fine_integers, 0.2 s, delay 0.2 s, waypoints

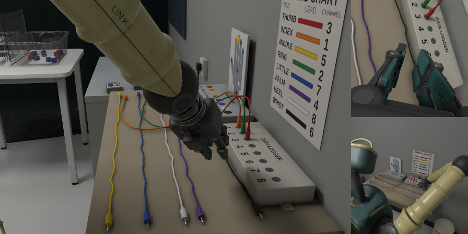R 739 58 897, 33 60 -73, 94 -26 22, 22. Base. Camera 718 -573 1219, -9 92 -38, 100 10 0
73861,5782,89662,-20725,-17216,-9967,2248,0,0,0

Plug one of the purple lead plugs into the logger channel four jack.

72467,1935,89341,-20798,-20164,-6583,2246,2,2,0
